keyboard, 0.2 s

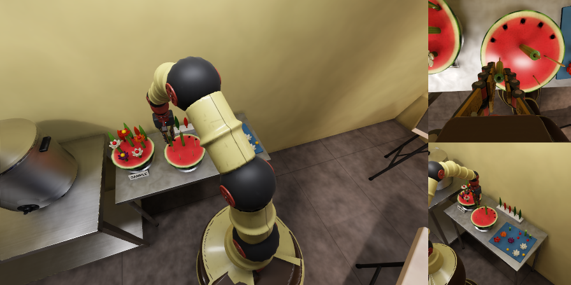R -236 749 582, -1 100 1, 96 1 29, 14. Camera 982, 0 80 59, 100 0 0

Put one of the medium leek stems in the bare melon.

> d1 f31 x14
